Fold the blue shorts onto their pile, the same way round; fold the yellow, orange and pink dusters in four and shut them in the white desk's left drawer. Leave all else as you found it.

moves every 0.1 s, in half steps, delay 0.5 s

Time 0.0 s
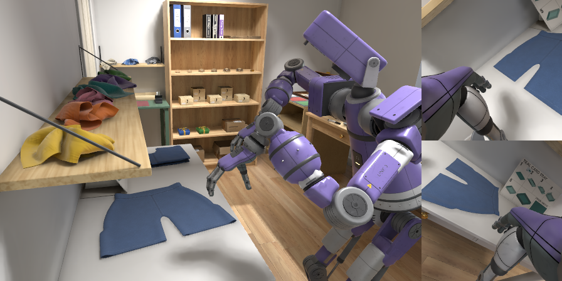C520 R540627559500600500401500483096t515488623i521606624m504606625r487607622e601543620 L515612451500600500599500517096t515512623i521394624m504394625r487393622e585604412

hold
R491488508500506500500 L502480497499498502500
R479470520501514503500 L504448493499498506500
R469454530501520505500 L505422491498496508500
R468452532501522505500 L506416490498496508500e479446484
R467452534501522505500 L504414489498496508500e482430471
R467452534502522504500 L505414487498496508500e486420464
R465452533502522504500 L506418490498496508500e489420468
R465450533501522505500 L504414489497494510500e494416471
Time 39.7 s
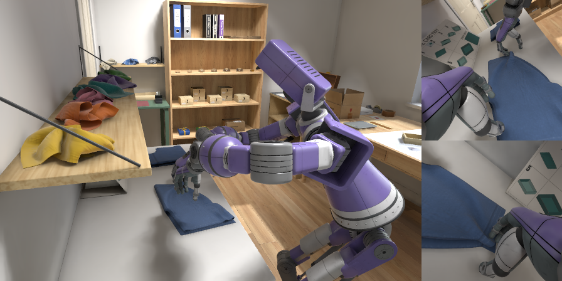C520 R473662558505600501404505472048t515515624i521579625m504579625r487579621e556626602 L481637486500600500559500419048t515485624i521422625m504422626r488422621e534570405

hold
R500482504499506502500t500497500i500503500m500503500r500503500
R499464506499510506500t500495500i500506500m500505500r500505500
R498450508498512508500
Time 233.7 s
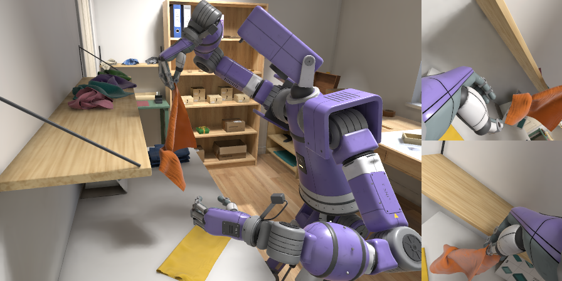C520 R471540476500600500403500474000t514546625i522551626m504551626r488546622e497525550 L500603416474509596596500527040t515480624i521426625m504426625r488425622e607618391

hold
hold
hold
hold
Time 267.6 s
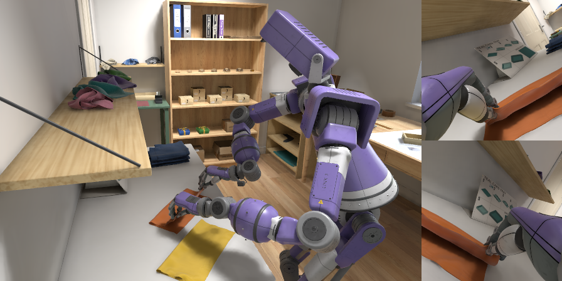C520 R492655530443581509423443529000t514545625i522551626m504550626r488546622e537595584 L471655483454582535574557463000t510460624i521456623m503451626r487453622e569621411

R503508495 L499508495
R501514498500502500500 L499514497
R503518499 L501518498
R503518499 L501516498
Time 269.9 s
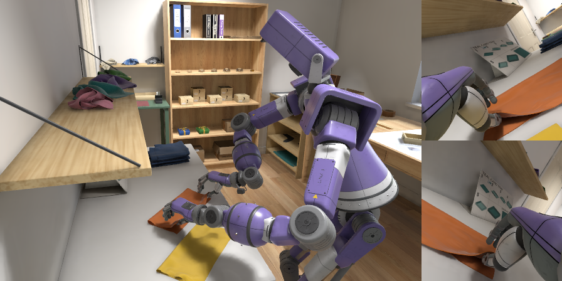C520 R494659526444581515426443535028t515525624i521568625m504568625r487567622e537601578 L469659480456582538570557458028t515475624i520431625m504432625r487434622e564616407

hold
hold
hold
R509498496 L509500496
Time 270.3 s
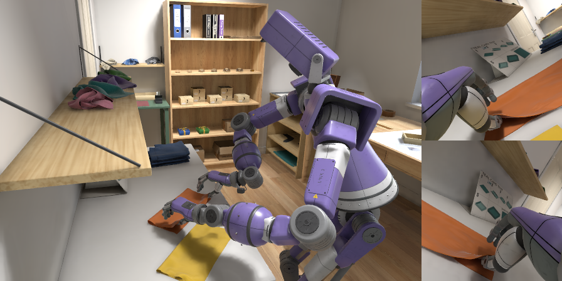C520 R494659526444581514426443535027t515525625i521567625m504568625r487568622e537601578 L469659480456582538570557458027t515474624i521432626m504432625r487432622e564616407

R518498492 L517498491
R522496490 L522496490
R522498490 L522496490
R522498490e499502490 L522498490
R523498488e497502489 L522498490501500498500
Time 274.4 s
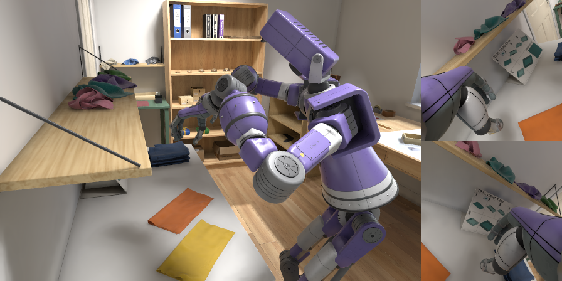C520 R494582544479598501404479518038t515520624i521573625m504573625r487574622e547558610 L482580476481598510591521466038t515480624i521427625m504427625r487426622e537578403

R479426513501490503500e504470498 L480430511
R477424512500488504500 L480430511501498503500
R477424512500490504500 L480430511501498503500
R477424512500490504500 L480432511500498504500e491442523
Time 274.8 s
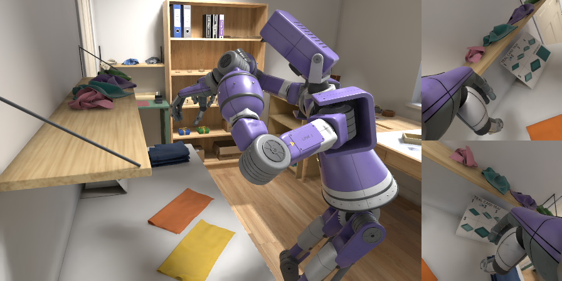C520 R490567550479598502403479511038t515520624i521573625m504573625r487574622e550553612 L481564477479598507593522470038t515480624i521427625m504427625r487426622e530570409

R479424513501490503500 L481430510501498505500e496440519
R479422513500490504500 L481428510e496444523
R480430511500492504500 L482434511501498503500
R487452506501494503500 L489454507
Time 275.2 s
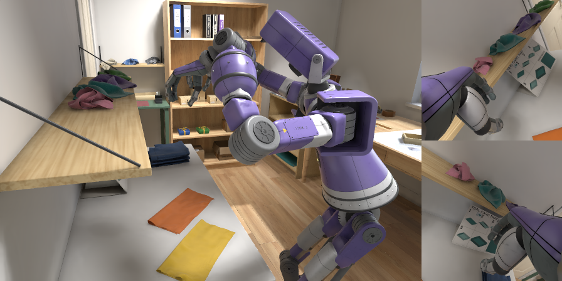C520 R486551553477597501403477503038t515520624i521573625m504573625r487574622e551546611 L477549479478597507593523471038t515480624i521427625m504427625r487426622e524560416

R495484504 L495484501
L498500499
hold
R500500500 B501500501
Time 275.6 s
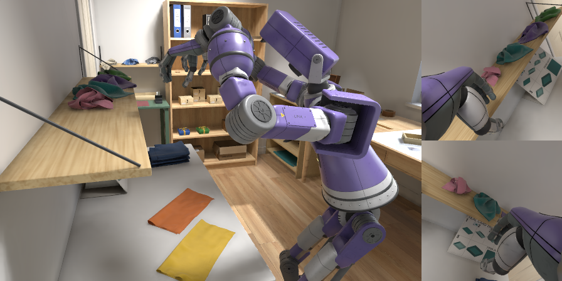C520 R481536556475597499403475496038t515520624i521573625m504573625r487574622e549540608 L473535481476597508593525472038t515480624i521427625m504427625r487426622e522549421

B504500509
B511500524
B519501542
R494502499500500500500 B526501557
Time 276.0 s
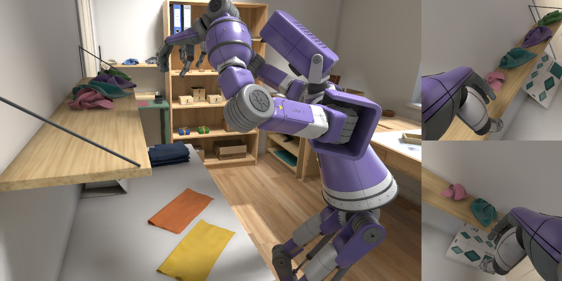C520 R479530557475597499403475494038t515520624i521573625m504573625r487574622e549537606 L471529482475597507593526473038t515480624i521427625m504427625r487426622e522545424

R492504498 B530501566
B532501571
B531501572
B529501568
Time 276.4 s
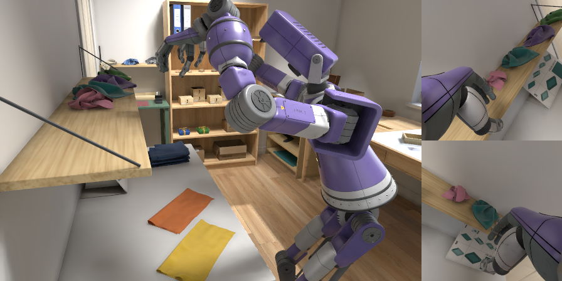C520 R475529552474597498404474490038t515520624i521573625m504573625r487574622e539537603 L470529477474596506594526477038t515480624i521427625m504427625r487426622e523545419

B525501557
B519501542
B511501524
hold
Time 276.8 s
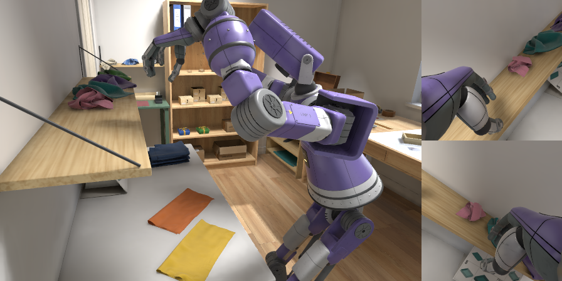C520 R456530526475597493407474472038t515520624i521573625m504573625r487574622e509538588 L465530452474596501596526495038t515480624i521427625m504427625r487426622e528545405

hold
hold
hold
hold
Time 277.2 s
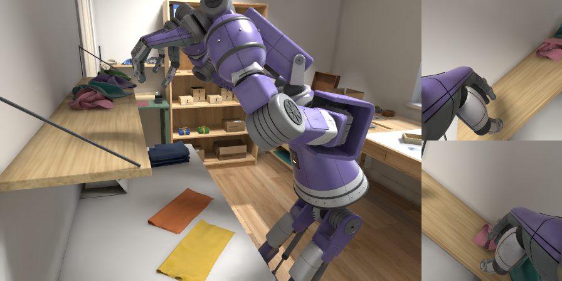C520 R445530505477597490412474459038t515520624i521573625m504573625r487574622e492538576 L464530432474597498596526508038t515480624i521427625m504427625r487426622e533545397

hold
hold
hold
R491502495512492503500t500504500i500496500m500496500r500496500
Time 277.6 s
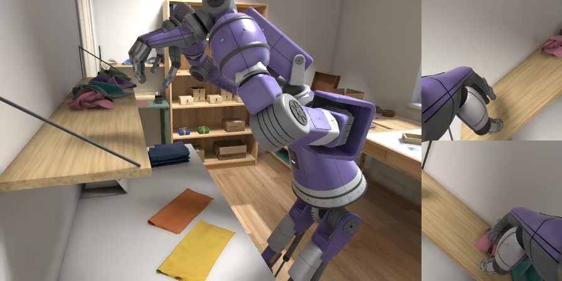C520 R445530503476597489413474458038t515520624i521573625m504573625r487574622e491538574 L466529430474596497596526510038t515480624i521427625m504427625r487426622e534545396

R483506490523484504500t501509499m500498500
R477508487530480504500t500503500i500499500r500498500
R477508487532480505500t500504499i500499500m500499500r500499500
R478506490531480506500t501513497i499493499m500495499
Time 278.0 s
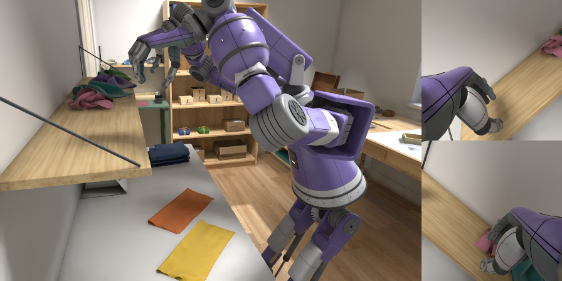C520 R445530502476597489413474458038t515520624i521573625m504573625r487574622e491538574 L465530430474597497596526510038t515480624i521427625m504427625r487426622e534545396

R478506490531480506500t500502500i500499500m500499500
R479508488529480505500t500507498i500496499m500497499
R479508488529480505500t499491502i500503501m500501501
R478508490529480505500
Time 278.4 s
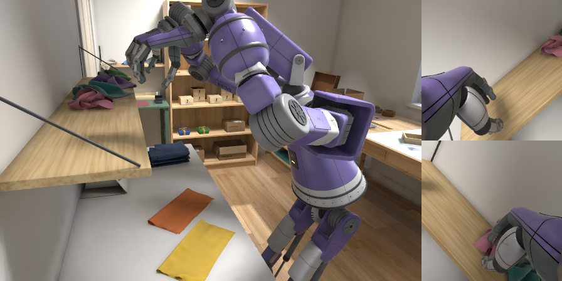C520 R441531501475597502419480445030t515526624i521571625m504571625r487570622e489535569 L465530430474597497596526510038t515480624i521427625m504427625r487426622e534545396

R478508490530480504500
R479508488530480504500
R479508488531480506500
R479508488531480506500
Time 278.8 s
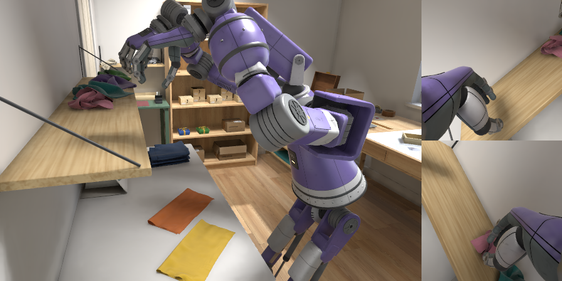C520 R437532500471594517427489433021t516532623i521567625m504568625r487570622e488534564 L465530430474597497596526510038t515480624i521427625m504427625r487426622e534545396

R480510491529478505500
R480510491529478505500
R480510491529480505500
R479508488531480506500
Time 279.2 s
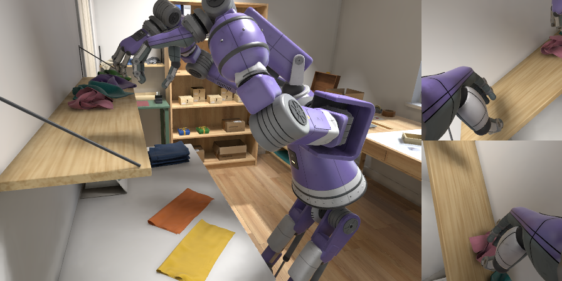C520 R432533498465588532438503422029t515525625i521569626m504569626r487570622e488532557 L465530430474597497596526510038t515480624i521427625m504427625r487426622e534545396

R479508488531480506500
R480510491532480505500e505490475
R479510492529480505500
R480508491529480505500
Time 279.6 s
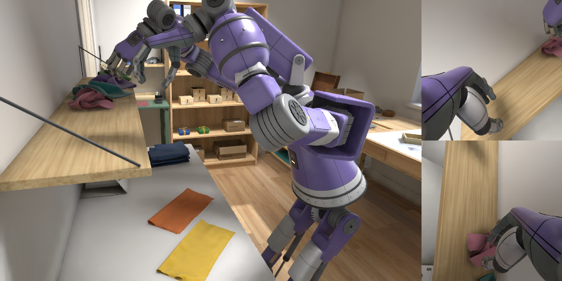C520 R428535497456578544449518416029t515525625i521569626m504569626r487570622e488530552 L465530430474597497596526510038t515480624i521427625m504427625r487426622e534545395

R480510491530480504500
R480510491530480504500
R479512492529480505500
R479510492529480505500
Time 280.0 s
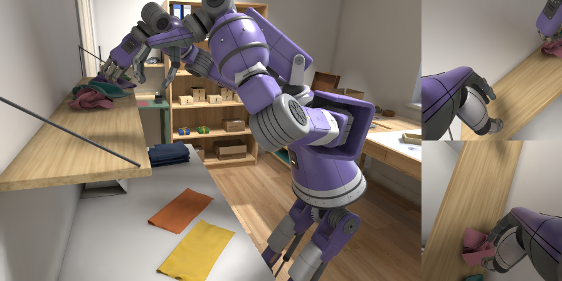C520 R423536495446566553461536415029t515525625i521569626m504569626r487570622e488529546 L465530430474597497596526510038t515480624i521427625m504427625r487426622e534545395

R481510493529480505500
R490506494519486504500
R497502498
R499498502500500500500
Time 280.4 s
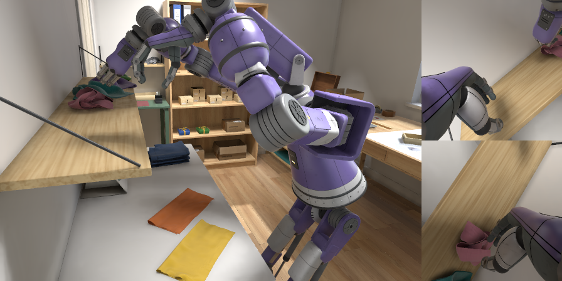C520 R418538493435550557472555421029t515525625i521569626m504569626r487570622e488529540 L465530430474597497596526510038t515480624i521427625m504427625r487426622e534545395

hold
hold
R494506499
R488510500
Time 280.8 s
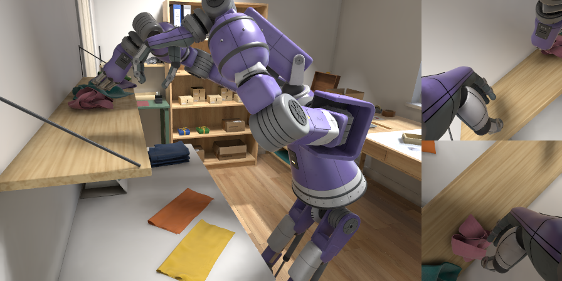C520 R415539492428539557479566428029t515525625i521569626m504569626r487570622e488530537 L465530430474597497596526510038t515480624i521427625m504427625r487426622e534545395

R485514503
R485512503
R485512503
R485512503
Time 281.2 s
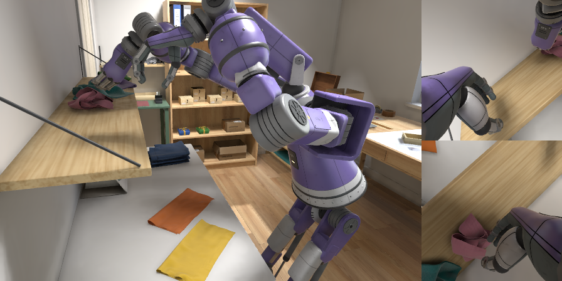C520 R414539492428539557479566428029t515525625i521569626m504569626r487570622e488530537 L465530430474597497596526510038t515480624i521427625m504427625r487426622e534545395

R485510503
R484510504
R484508507
R485510510
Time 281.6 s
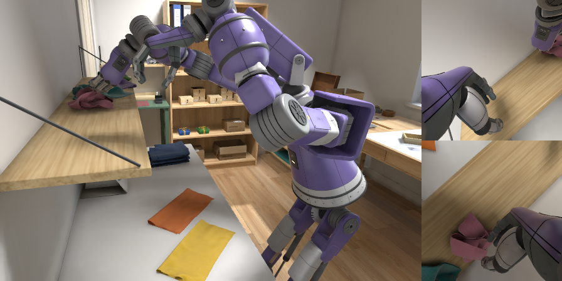C520 R412541492428539557479566428029t515525625i521569626m504569626r487570622e488531537 L465530430474597497596526510038t515480624i521427625m504427625r487426622e534545395

R487508511
R486508513
R486506513
R488506514
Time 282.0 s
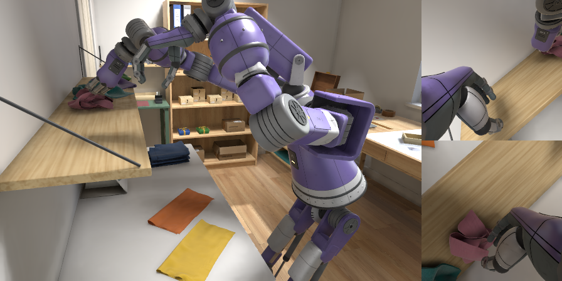C520 R408544493428539557479566428029t515525625i521569626m504569626r487570622e487533536 L465530430474597497596526510038t515480624i521427625m504427625r487426622e534545395

R488506514
R488506514
hold
R496502502
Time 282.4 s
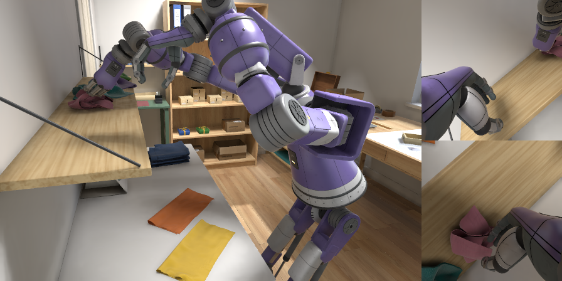C520 R406545495428539557479566428029t515525625i521569626m504569626r487570622e487534536 L465530430474597497596526510038t515480624i521427625m504427625r487426622e534545395

hold
hold
R499502502t500504500i500497500m500496500r500497500
R499504506t500506500i500494500m500494500r500495500
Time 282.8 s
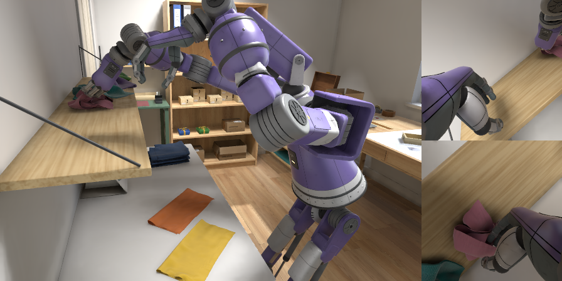C520 R403546498428539557479566428029t515525625i521569626m504569626r487570622e486535537 L465530430474597497596526510038t515480624i521427625m504427625r487426622e534545395

R498506508t500506500m500494500r500495500
R496506507t500505500i500494500m500494500r500495500
Rt500505500i500494500m500494500r500495500
Rt500505500i500494500m500494500r500495500
Rt500505500i500494500m500494500r500494500
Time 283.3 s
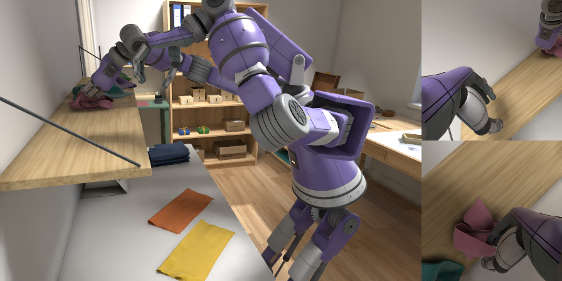C520 R402547498428539557479566428029t515525625i521569626m504568626r487569622e486535538 L465530430474597497596526510038t515480624i521427625m504427625r487426622e534545395

Rt500505500i500494500m500494500r500494500
Rt500505500i500494500m500494500r500494500
Rt500505499i500493499m500494499r500494500
Rt500505500i500493499m500494500r500494500
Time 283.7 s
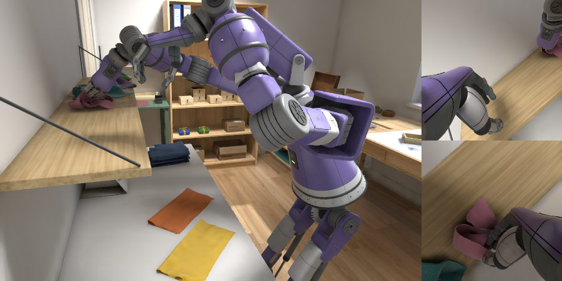C520 R402548500428539557479566428014t515532625i521561626m504561626r487563622e486536539 L465530430474597497596526510038t515480624i521427625m504427625r487426622e534545395

Rt500507499i500494498m500495499r500494500
Rt501508497m500497498r500495500
Rt502521491i499488495m501494496
Rt504531484i498481491m501491495
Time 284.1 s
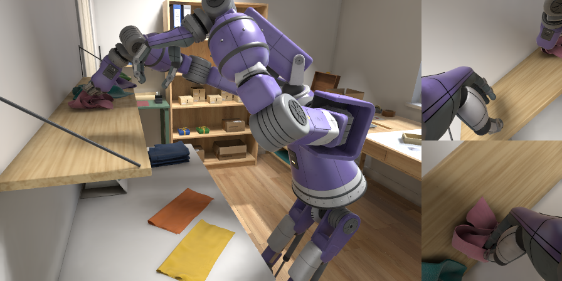C520 R402548500428539557479566428000t515538625i521554626m504552626r487555622e486536539 L465530430474597497596526510038t515480624i521427625m504427625r487426622e534545395

Rt505534482i497479490m501490495
hold
hold
Ri497478489
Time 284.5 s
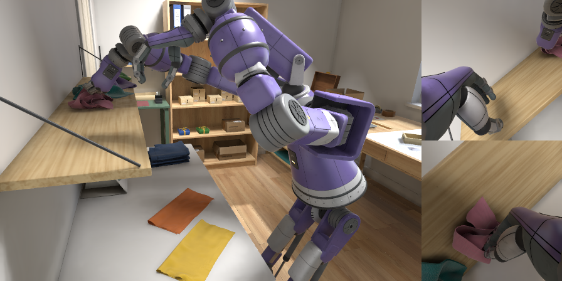C520 R402548500428539557479566428000t515540625i521550625m504548625r487549622e486536539 L465530430474597497596526510038t515480624i521427625m504427625r487426622e534545395

hold
hold
hold
hold
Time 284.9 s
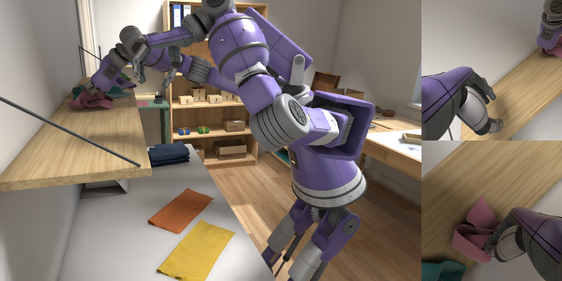C520 R402548500428539557479566428000t515546623i522551626m507547625r487547622e486536539 L465530430474597497596526510038t515480624i521427625m504427625r487426622e534545395

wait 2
R508488498494506499500
R517476498489512498500
R523468497486514496500
R523470497486514496500
R522468494485514498500
R521468496488514497500
R521468496488514497500
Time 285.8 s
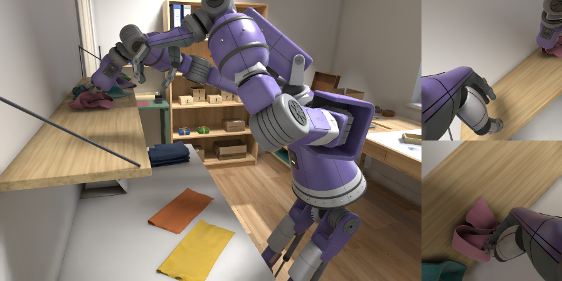C520 R403546499429541558477564427000t516546623i522551626m507547625r487547622e486535539 L465530430474597497596526510038t515480624i521427625m504427625r487426622e534545395

R521468496486514496500t502517492i498487494m497498497r500503500
R521470496485514498500
R520472498488514497500t502518492m498497497
R513482498492510498500t503522490i497484493m500495497
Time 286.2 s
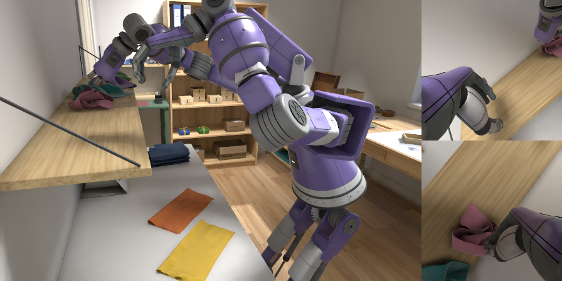C520 R408540499436548560471557423000t516546623i522551626m507547625r487547622e487532537 L465530430474597497596526510038t515480624i521427625m504427625r487426622e534545395

Rt503517491i497487494m500496498
Rt501506497i499493497m500499500
Rt501498500i501496499m499502501
Rt500497500i501498500
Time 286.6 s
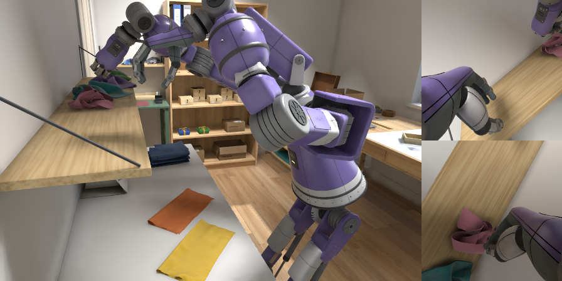C520 R412534498443555561464550421000t515547622i523551626m504548624r487550622e489528535 L465530430474597497596526510038t515480624i521427625m504427625r487426622e534545395

R500500500500498500500
R501502503498490499500t500494500i500503501m499505501r500504500e497498521
R500508507498482496500t500485501i501512501m499514502r500514501
R500510512497476494500t500478501i501520501m499517501r500518500
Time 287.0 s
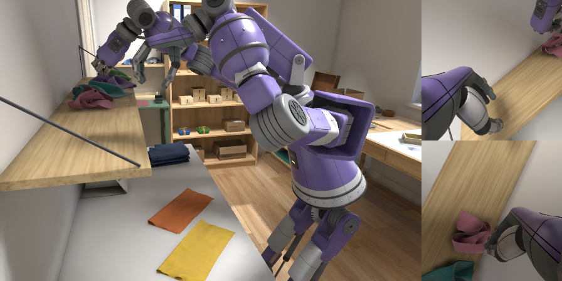C520 R413533498445557561462549421000t514546622i522552626m503549625r487550622e490526533 L465530430474597497596526510038t515480624i521427625m504427625r487426622e534545395

R498514511497472494500t500480501i500519500m500518500
R498512511497472494500i499514499m501512499r500508499
R499514509497474494500t501495500i499505499r500506499
R499512509497474494500t501499500i499501499m501502500
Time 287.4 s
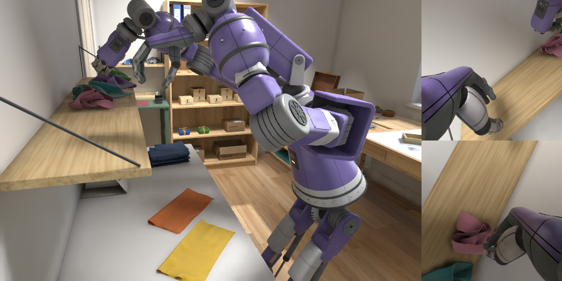C520 R413533498443558559466548419000t514542622i522553626m503552625r487552622e490526535 L465530430474597497596526510038t515480624i521427625m504427625r487426622e534545395

R499512509497474494500r500503500
R498512511497474494500m501500500
R497512510497474494500t501501501i499499500
R497512510497472494500
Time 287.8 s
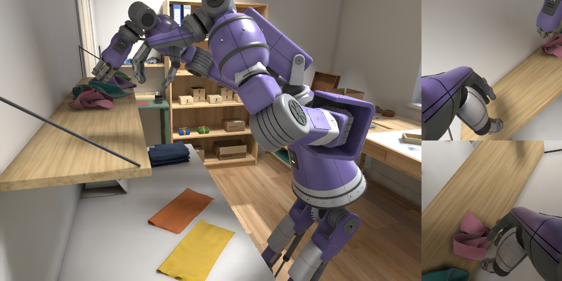C520 R413536500435562544486547413038t514520624i522574626m503572626r487570622e488530544 L465530430474597497596526510038t515480624i521427625m504427625r487426622e534545395

R497512510497472494500
R498512511497474494500t500501500
R498512511497474494500
R499510506497482494500
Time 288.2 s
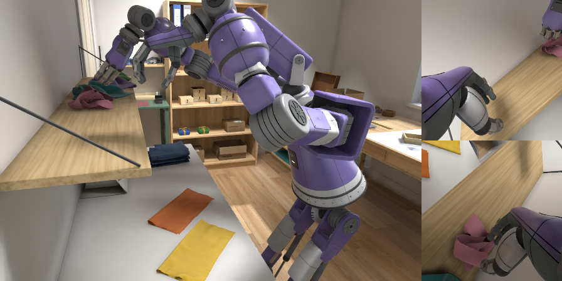C520 R413539501431566530505546411038t515520624i521573626m504573626r487573622e487532549 L465530430474597497596526510038t515480624i521427625m504427625r487426622e534545395

hold
hold
hold
R493506500
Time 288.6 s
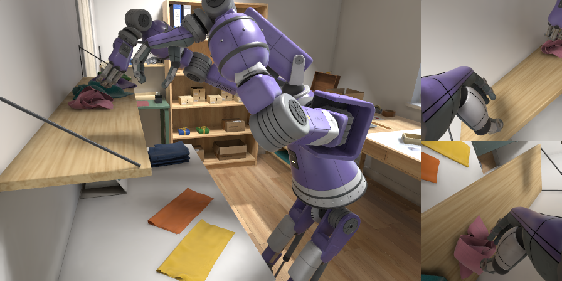C520 R412541502430569515524543413036t515521624i521572626m504573626r487573622e486535551 L465530430474597497596526510038t515480624i521427625m504427625r487426622e534545395

R485516503
R479522504
R477522503
R480520502
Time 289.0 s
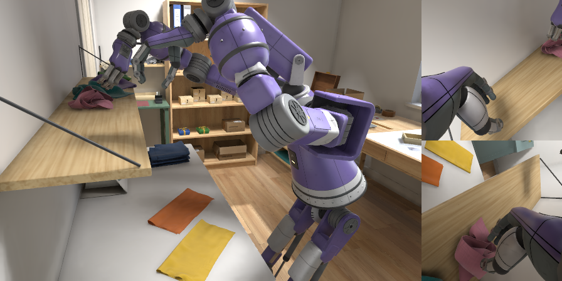C520 R412542503430571512527542413036t515522624i521572626m504573626r487573622e486535551 L465530430474597497596526510038t515480624i521427625m504427625r487426622e534545395

R480520502
R479520504502500501500
R479522504
R480522502
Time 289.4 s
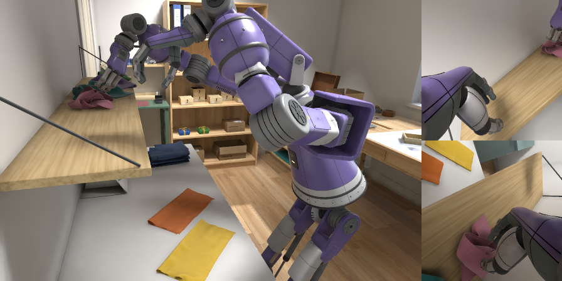C520 R409545503430571512527542413036t515522624i521572626m504573626r487573622e485536550 L465530430474597497596526510038t515480624i521427625m504427625r487426622e534545395

R482520503
R487512502
hold
hold
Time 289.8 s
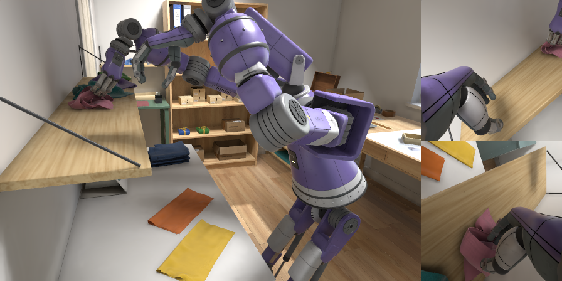C520 R405549504430571513527542414036t515522624i521572626m504573626r487573622e485537548 L465530430474597497596526510038t515480624i521427625m504427625r487426622e534545395

hold
hold
Rt500504500i500493500m500495500r500495500
Rt500505500
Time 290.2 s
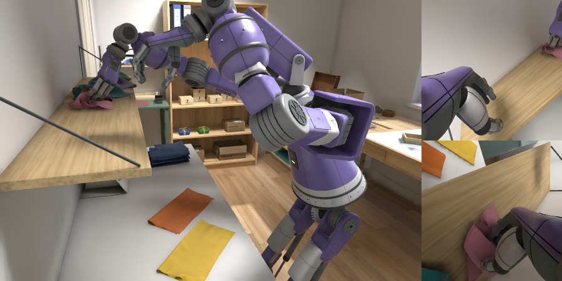C520 R402552504430571513527542414036t515522624i521572626m504573626r487573622e484539546 L465530430474597497596526510038t515480624i521427625m504427625r487426622e534545395

Ri500493500m500494500r500495500
Rt500504500i500493499m500494500r500495500
Rt500504500i500493500m500494500r500495500
Rt500504500i500493500m500494500r500495500
Rt500504500i500494500m500494500r500495500
Rt500504500i500493500m500494500r500495500
